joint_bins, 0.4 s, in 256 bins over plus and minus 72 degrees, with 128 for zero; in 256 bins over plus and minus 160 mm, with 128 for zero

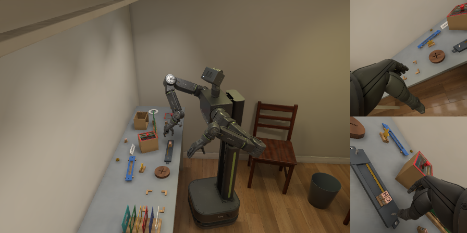R joints 116 15 -134 131 52 -65 123, 405 -57 957, -5 -9 -100, 100 5 -5, 30, tips 13 10 105, 13 69 106, 6 36 62, -8 34 55, -18 33 50. L joints -65 59 94 137 89 -81 17, 302 422 1128, 0 0 -100, -100 0 0, 81, tips 13 10 103, 18 -89 104, 3 -90 105, -11 -90 102, -24 -88 86. Torso joints 766. Base. Camera 626 1552 2079, -15 -85 -50, -98 18 -2

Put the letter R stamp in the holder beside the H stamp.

130 152 119 137 108 136 95 96 128 128 128 128 128 128 128 128 128 128 128 128 128 128 128 128 128 128 128 128 128 128 255 128 128 128 128 128 128 128 128 128 128 128 128 128 128 128 128 128 128 128
